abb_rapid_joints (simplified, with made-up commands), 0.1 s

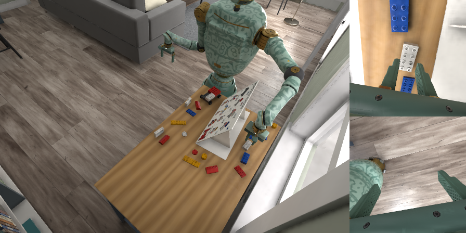R joints -5 -3 56 122 140 139 73, 194 -472 681, 1 0 -100, 5 -100 0, 110. L joints 99 58 -111 62 -103 82 -21, 552 504 800, -1 -1 -100, -1 -100 1, 30. Torso joints 248. Base. Camera 1325 555 1741, -50 -39 -78, -67 74 6
T_ROB_R: MoveAbsJ [-5.1,-2.9,55.7,121.6,139.9,139.2,73.4], v10, fine, tool0;
T_ROB_R: g_MoveTo 110.0;
T_ROB_L: MoveAbsJ [99.5,57.7,-111.3,62.4,-103.2,82.4,-21.4], v10, fine, tool0;
T_ROB_L: g_MoveTo 30.5;
Set_torso [247.8];
Set_base [0.0,0.0,0.0];

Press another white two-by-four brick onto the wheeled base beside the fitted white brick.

T_ROB_R: MoveAbsJ [-5.1,-2.9,55.7,121.6,139.9,139.3,73.4], v10, fine, tool0;
T_ROB_L: MoveAbsJ [99.3,57.5,-112.1,62.3,-102.6,81.2,-20.9], v40, fine, tool0;
